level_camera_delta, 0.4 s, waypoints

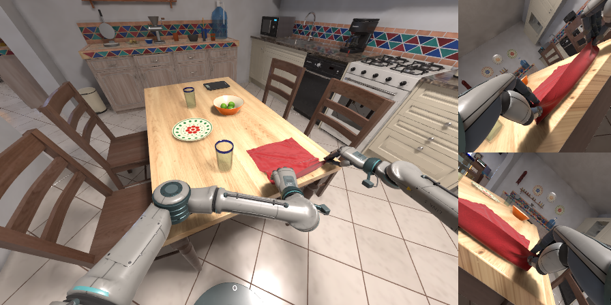R 445 494 471, -26 84 48, -39 -55 74, 0, tips 17 47 121, 21 60 122, 4 50 124, -13 49 120, -28 51 106. L 211 499 370, 2 85 53, -3 53 -85, 0, tips 16 -40 122, 20 -52 120, 4 -49 124, -13 -48 120, -28 -50 106. Camera 540, 0 69 73, 100 0 0

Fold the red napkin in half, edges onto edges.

R490480520488503494500t499510495i500496499m500494497r500500500l500499500 L490480520488499500500t501486494i500506498m501505497r500499500l500499500
